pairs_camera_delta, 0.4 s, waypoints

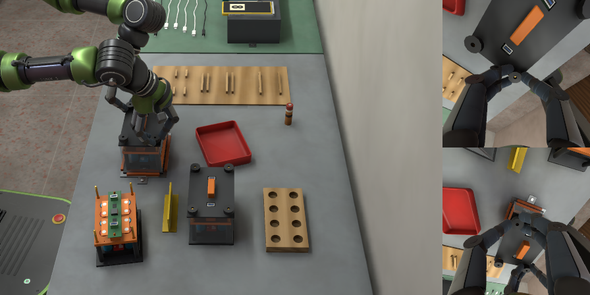R -151 -26 1317, -1 73 69, -90 29 -32, 11, tips 0 -15 145, 12 13 146, -12 14 146. L -225 -107 1405, 2 72 69, -81 42 -42, 11, tips 0 15 144, 12 -13 146, -12 -13 146. Base. Camera 1004, 0 -73 -69

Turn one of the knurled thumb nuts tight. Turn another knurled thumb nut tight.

R: position x=-1 y=-2 z=+1 rotation rx=+0.1 ry=-20.6 rz=-20.7 grip=+10 thumb thumb_x=+0 thumb_y=-6 thumb_z=+0 index index_x=+0 index_y=+5 index_z=+0 middle middle_x=+0 middle_y=+6 middle_z=+0 | L: position x=+0 y=+0 z=-2 rotation rx=-0.5 ry=-21.1 rz=-19.3 grip=+9 thumb thumb_x=+0 thumb_y=+5 thumb_z=+0 index index_x=+0 index_y=-4 index_z=+0 middle middle_x=+0 middle_y=-5 middle_z=-1 | base forward=+0 left=+0 turn_left=+0.0
